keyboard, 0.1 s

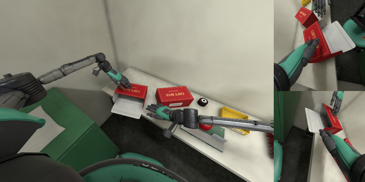R 122 526 224, 0 100 0, -60 0 80, 30, tips 55 104 74, 27 143 97, 5 154 102, -17 145 97, -40 123 85. L -163 476 466, -21 98 3, -97 -21 11, 30, tips 56 -104 74, 27 -143 97, 5 -155 100, -17 -145 97, -40 -123 85. Base. Head 15 45. Camera 1355, -1 75 66, 100 2 0

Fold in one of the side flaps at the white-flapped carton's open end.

R> f5 w1 x1 L> f4 w1 x1
